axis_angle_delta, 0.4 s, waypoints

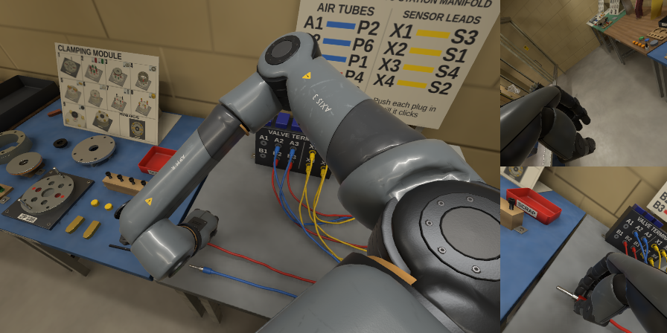R 407 -92 45, 8 5 -100, 56 -83 0, 7, tips 16 34 123, 24 57 124, 6 58 124, -13 41 58. L 246 524 510, 0 1 -100, -68 -73 -1, 22, tips 16 -28 124, 25 -66 124, 6 -66 124, -13 -40 66. Base. Head -35 48. Camera 115 -45 609, 55 -38 -74, -57 -82 0

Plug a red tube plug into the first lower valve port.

right position: 0.4 -1.6 2.5; rotation: -0.01 0.06 -1.00 11.0; gripper: 0.0; thumb: 0.5 3.0 -1.3; index: -0.1 -1.6 -0.7; middle: 0.0 -1.3 -0.7; ring: 0.0 0.1 -0.1
left position: 0.0 0.0 0.0; gripper: 2.2; thumb: 0.0 0.0 0.0; index: 0.0 0.0 0.0; middle: 0.0 0.0 0.0; ring: 0.0 0.0 -0.1
base: 0.0 0.0 0.0
